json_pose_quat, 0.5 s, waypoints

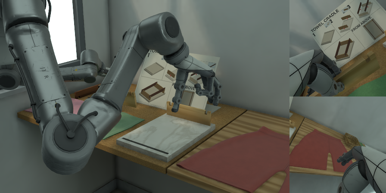R 472 -383 324, 0 0 -100, 100 0 0, 104, tips 9 -10 133, 26 112 135, 7 113 135, -11 44 72. L 521 396 114, 16 9 -98, -86 -47 -19, 5, tips 17 -40 134, 26 -61 135, 7 -61 135, -11 -47 60. Base. Camera -22 -1187 672, 38 87 -33, 91 -40 -2
{"right": {"position": [0.472, -0.383, 0.324], "rotation": [0.001, -0.707, -0.707, 0.001], "gripper": 0.104, "thumb": [0.009, -0.010, 0.133], "index": [0.026, 0.112, 0.135], "middle": [0.007, 0.113, 0.135], "ring": [-0.011, 0.044, 0.072]}, "left": {"position": [0.521, 0.396, 0.114], "rotation": [0.082, -0.855, 0.510, -0.047], "gripper": 0.005, "thumb": [0.017, -0.040, 0.134], "index": [0.026, -0.061, 0.135], "middle": [0.007, -0.061, 0.135], "ring": [-0.011, -0.047, 0.060]}, "base": [0.000, 0.000, 0.000]}

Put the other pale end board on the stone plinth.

{"right": {"position": [0.472, -0.384, 0.323]}, "left": {"position": [0.503, 0.193, 0.114], "rotation": [0.037, -0.855, 0.516, -0.025], "gripper": 0.000, "thumb": [0.017, -0.054, 0.129], "index": [0.023, -0.053, 0.132], "middle": [0.006, -0.053, 0.132]}}
